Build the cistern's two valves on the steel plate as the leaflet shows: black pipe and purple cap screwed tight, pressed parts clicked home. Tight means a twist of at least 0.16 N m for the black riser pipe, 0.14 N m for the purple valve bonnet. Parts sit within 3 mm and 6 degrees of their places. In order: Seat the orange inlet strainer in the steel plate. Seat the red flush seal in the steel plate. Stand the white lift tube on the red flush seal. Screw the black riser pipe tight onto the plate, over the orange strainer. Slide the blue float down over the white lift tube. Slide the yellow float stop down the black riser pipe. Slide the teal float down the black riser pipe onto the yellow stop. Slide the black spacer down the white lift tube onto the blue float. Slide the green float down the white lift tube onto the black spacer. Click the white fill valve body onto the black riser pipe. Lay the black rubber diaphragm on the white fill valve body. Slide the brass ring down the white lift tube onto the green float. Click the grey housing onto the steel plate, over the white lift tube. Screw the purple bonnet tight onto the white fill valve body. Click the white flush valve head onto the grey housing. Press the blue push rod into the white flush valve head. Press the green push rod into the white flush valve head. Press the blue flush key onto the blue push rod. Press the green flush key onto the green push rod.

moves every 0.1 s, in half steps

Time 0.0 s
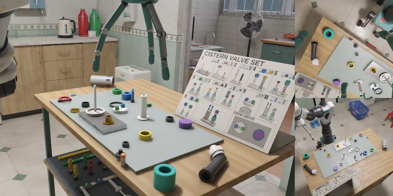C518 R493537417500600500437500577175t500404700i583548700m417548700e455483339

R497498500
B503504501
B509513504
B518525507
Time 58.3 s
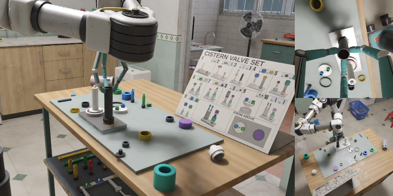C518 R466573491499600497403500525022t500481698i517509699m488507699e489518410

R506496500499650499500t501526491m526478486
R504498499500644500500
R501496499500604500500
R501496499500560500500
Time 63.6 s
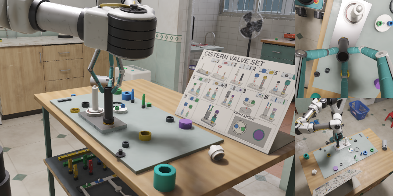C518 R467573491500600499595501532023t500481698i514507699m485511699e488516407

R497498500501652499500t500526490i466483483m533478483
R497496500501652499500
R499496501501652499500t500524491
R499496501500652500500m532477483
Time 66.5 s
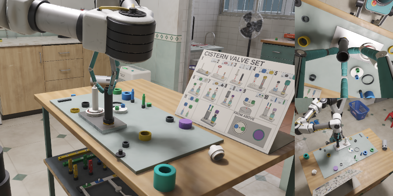C518 R466573490500600500452500588026t500480698i515508700m483511700e488517407

R499496499500398500500t500499500i501501500m499501500
R500498500500364500500t500499500i501501499m499501499
R500498500500350500500t500498500i502500500m499501500
R499498501500346500500i502500500m498501500
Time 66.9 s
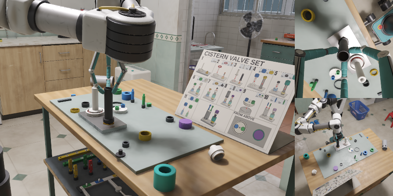C518 R467573490500600500406500535030t500478698i517510699m482512699e488517406

R499498501500344500500t500500499i501500500m499501500
R499498501500344500500t500502500e497492491
R499498501499344501500
R499498501499346501500
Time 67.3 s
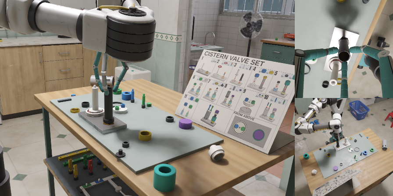C518 R467573490500600500413500451030t500479698i518510699m481513699e488517406

R497498500500346500500
R497498500501344501500
R496496501501344501500
R496496501500344500500t500499500i501501500m499500500
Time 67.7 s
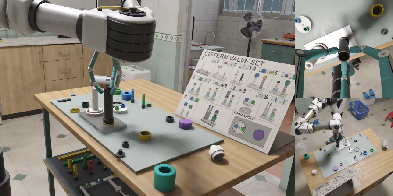C518 R467573490499600499481499402031t500479698i518510699m481513699e488517407

R496498501500344500500
R497498500500344500500i502501500m499500500e497492491
R497498500500344500500t500498501i502501500m499500500
R497496500500346500500i502501500m499500500
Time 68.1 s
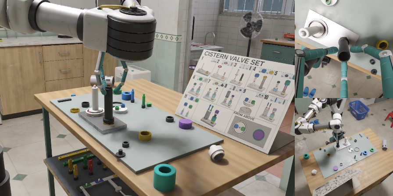C518 R467573490500600499563499422034t500477699i520512699m480513699e488516407

R496498501501346501500t500498501m499500500
R497498500500344500500
R497498500500344500500t500499500
R497498500500344500500
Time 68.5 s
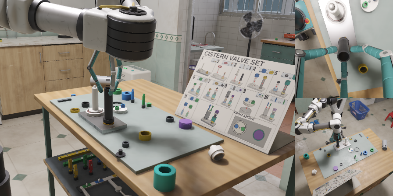C518 R467573490501600500600499498036t500476699i521512700m479513699e488516407

R497498500499344501500e498494489
R497498500499344501500
R497498500500344500500
R496498501500346500500
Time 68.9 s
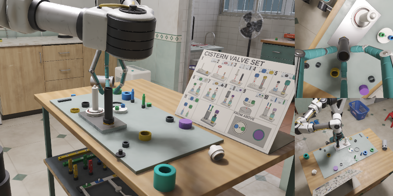C518 R467573490500600500566500575037t500475699i521512700m479513699e488516406

R497498500500354500500
R497496500500392500500
hold
hold
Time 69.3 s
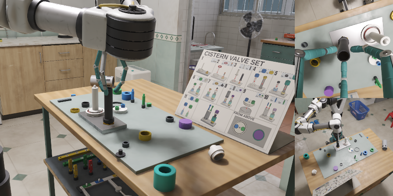C518 R467573490500600500516500599037t500475699i521512700m479513699e488516406

hold
hold
hold
R496498501500506500500t500504500i496497500m504497500
R496498501500512500500
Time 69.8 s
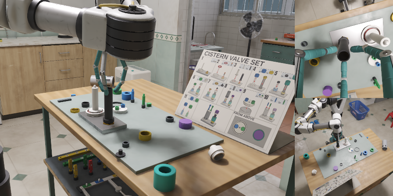C518 R467573490500600500515500599034t500476699i520511699m480512699e488516406

R496498501500524500500t500504500i496498500m504497500
R497498500500538500500t500504500i495498500m504498500
R497500500500574500500t500499500m504498500e497494491
R497500500500608500500t500505499i493496498m507495498
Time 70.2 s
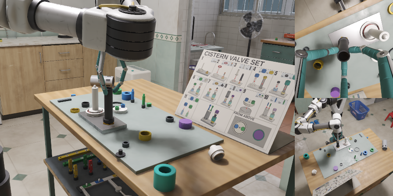C518 R467573490500600500534500594027t500479700i517509700m484511700e488516406

R497500500500636500500t500516495i480490492m518487492
R497498500500648500500t500526490i469484485m529479485
R497498500500652500500t500527489i467483483m531477483
R496498501499652499500i467483484m530476484
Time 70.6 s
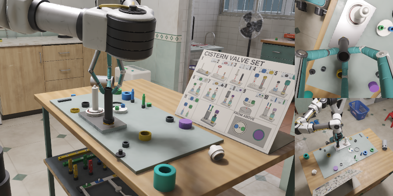C518 R467574490500600500590500543023t500482698i515508699m486511699e488516406

R497496500499652499500t500525491
R497496500500652500500m530475484e496496493
R497496500500652500500
R497498500500652500500
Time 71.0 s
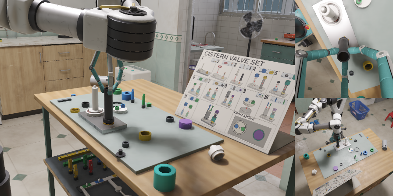C518 R467574490500600499592500461023t500482698i515508699m486511699e488516407

R496498501500652500500
R496498501500652500500i466484484m530474484
R496496501500652500500
R497496500500654500500e496492487
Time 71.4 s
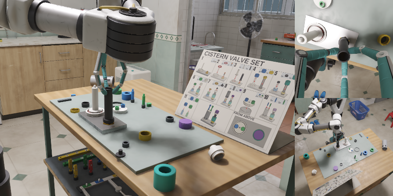C518 R467574490499600500532500405022t500482698i515508699m485511699e488517406

R496496501499654499500
R496496501499654499500
R496498501499652499500
R496498501501652499500m530474483
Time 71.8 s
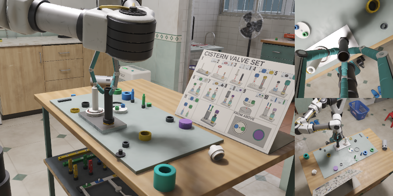C518 R467574490499600499449499414022t500482698i514508699m485510699e488517406

R496496501501652499500
R496496501501652499500
R497498503500652500500
R497498503500652500500e496498493
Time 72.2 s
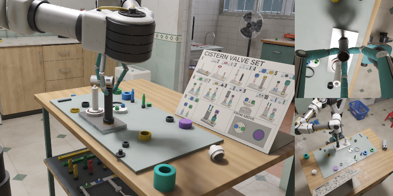C518 R467574490500600501402500481022t500482698i514508699m485510699e488517406

R497496503500652500500i467484484m529473483
R497496503500654500500
R497496503500654500500
R499498501500646500500
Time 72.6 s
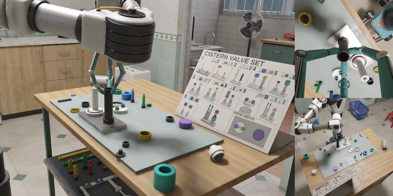C518 R467574490500600501421499561022t500482698i514508699m485509699e487518406

R499496501500606500500
R499496501
hold
hold
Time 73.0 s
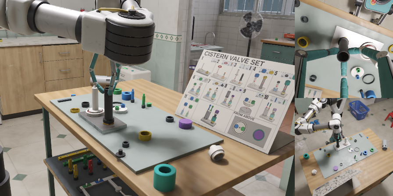C518 R467574490500600501456499590022t500482698i514509699m484509699e487518406

hold
hold
R497496500499494499500t500513496i483491494m516486493
R496496501499482499500t500501500i500500501m500500501
R496496501499442499500t500499500i501500500m499500500e500490492
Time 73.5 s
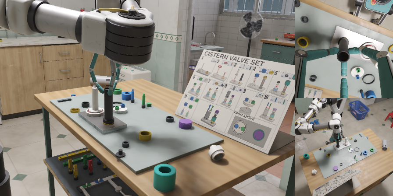C518 R466574490500600500455500589025t500481699i515509699m483510700e488518406

R497498500500400500500t500499500i501501500m499500500
R499498499500366500500t500499499i501501499m499501499
R499498499500352500500t500499499i502500499m498501499
R499498501501348499500t500497500i502501500m498502500
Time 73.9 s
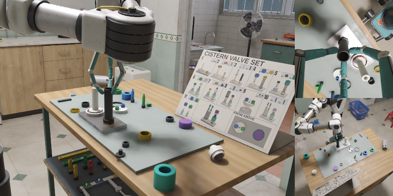C518 R467574490500600501411500545029t500478698i517511699m481511699e488517406

R499498501501346499500t500498500
R499498501501346499500i503501500m498501500
R497498500500346497500t500500501i503501500
R497498500500346497500t500499501e497492491
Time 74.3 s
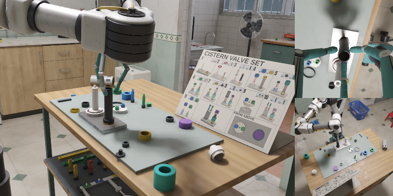C518 R467574490500600501407500463035t500476699i520512699m479512699e487517405

R496498501499346499500
R497496500500346500500i501500500
R497498500500346500500
R497498500500346500500
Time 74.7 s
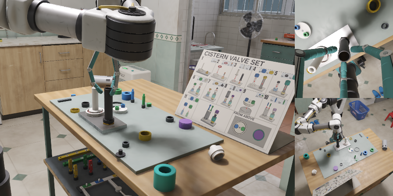C518 R467574490499600501468500405036t500476699i521512699m479512699e488517406

R497498500500346500500
R496498501500346500500e499492493
R497498503500354500500
R497496500501394499500
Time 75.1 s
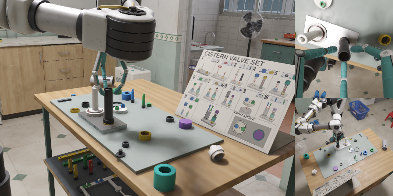C518 R467574490499600500550500413036t500476699i521512699m479512699e488516406

hold
R497498500500478500500
hold
hold
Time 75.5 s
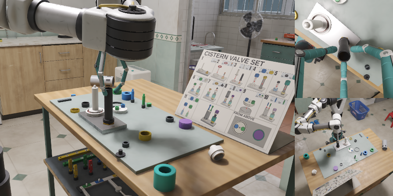C518 R467574490499600500571501429036t500476699i521512699m479512699e488516406

hold
R497496500500506500500t500504500i496498500m504498500
R497496500500512500500
R497498500500524500500t500504500i496498500
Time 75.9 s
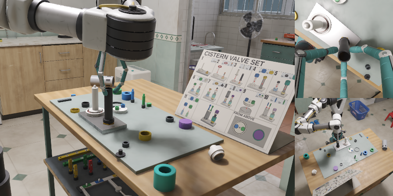C518 R467574490499600500569501428030t500479699i518511699m482511699e488516406

R496498501500538500500t500504500i496498500m503498500
R496498501500566500500t500504500i496498500m503498500
R496498501500592500500t500504499i494497499m505496499
R497500500500612500500t500513495i481490493m518488493
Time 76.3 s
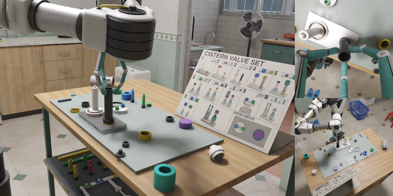C518 R467574491499600500544501410026t500482699i518508700m483511700e488516406

R497500500499620499500t500522491i468485485m530481486
R497498500499622499500t500525490i464484483m533480484
R497498500499620499500i464486484m532480484
R496498498500602500500t500523491i463487484m532479484
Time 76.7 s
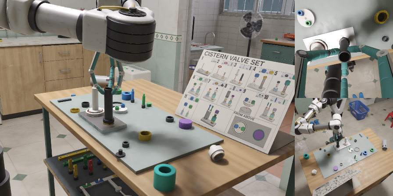C518 R467574491500600500478500402022t500484698i517506699m485511699e488517406

R496498498500580500500i463488484
R496498498500560500500
R494496500500552500500e497490491
R494496500500550500500i463489484
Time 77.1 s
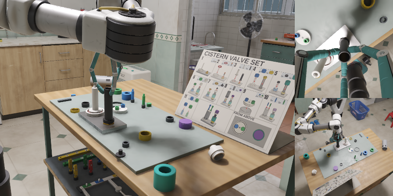C518 R467574491500600501441500419022t500484698i517506699m484510699e488517406

R494496500500550500500
R494498500500550500500
R494498500500550500500i462490484
R494498500500548500500
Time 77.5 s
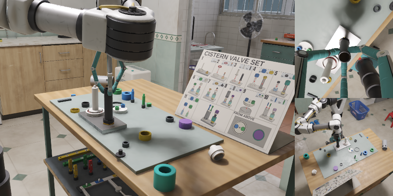C518 R467574490500600501421500439022t500484698i517507699m484510699e488516405

R493496501500548500500
R493496501499548499500
R493498501499550499500
R494498503500550500500
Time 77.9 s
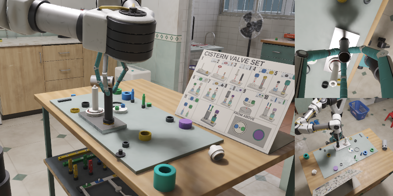C518 R467574490500600500407500462022t500484698i516508699m483509699e488517406

R494496503500550500500
R494496503500550500500t500522492i462490484m534482484
R494498503500548500500
R494498503501548499500
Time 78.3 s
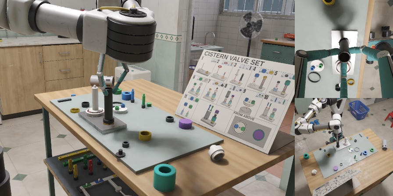C518 R467574490500600500401500490023t500484698i515510699m484510699e488517406

R494498503501548499500
R494496503500550500500
R494496503500550500500i464486483
R494496503500550500500
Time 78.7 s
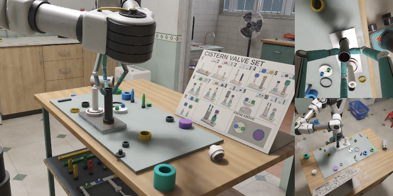C518 R467574490500600500402500517023t500484698i515511699m484510699e488517406

R494498503500550500500
R496498504500550500500
R496498504500550500500m535483483
R496496504500548500500
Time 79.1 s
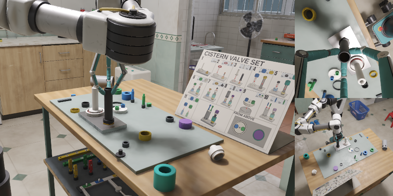C518 R467574490500600500410500544023t500484698i515510699m484510699e488518406

R496496504500548500500
R496496504500548500500
R496498504501550499500
R496498504501550499500e496492490
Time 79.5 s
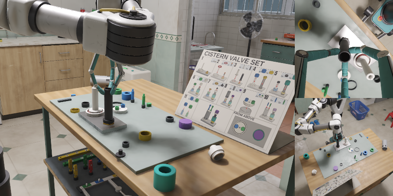C518 R467574490500600500425500567023t500484698i516509699m486512699e488518407

R494496503501550499500t500521492i462489483m532479483
R494496503500550500500
R494496503500548500500t500521493i460491484m530477484
R494496503500534500500
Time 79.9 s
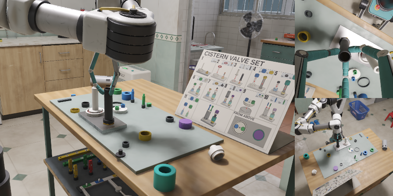C518 R467574490501600500447501585023t500484698i517507699m487513698e488518407

R497498500500494500500i460493483m530476484
hold
Ri459494483m529475483
hold
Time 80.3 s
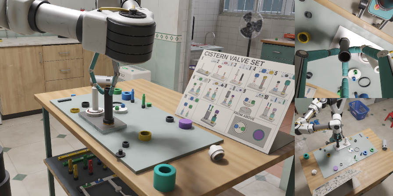C518 R467574490500600499445501583022t500484698i517508699m486512698e488518406

hold
R496498501500510500500
R496498501500516500500
R496498501500516500500m529475484
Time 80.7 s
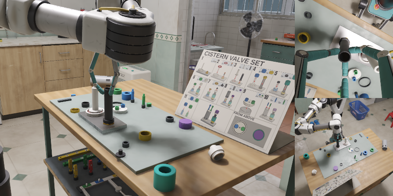C518 R467574490500600499447501585022t500484698i516509699m486512698e488518406

hold
hold
Ri459493482m529474483
hold
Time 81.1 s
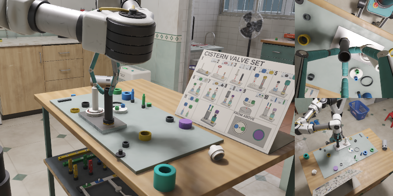C518 R467574490500600499450501587022t500484698i516509699m486512698e488518406

hold
R497496500t500511496i480494493m515486493
R497494500t500501500i500499500m501500500
Rt500499500i501501500m499500500
R497492500t500499500i500501500m499500500
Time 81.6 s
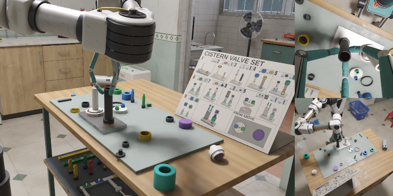C518 R467574490500600499450501587026t500482698i519509699m485513699e488518406

R496492501t500498500i500502500m498500500
R496488501t500498500i501502500m498501500
R497472500t500491500i507505500m492503500
R498454504500498500500t500485501i512507500m487505500
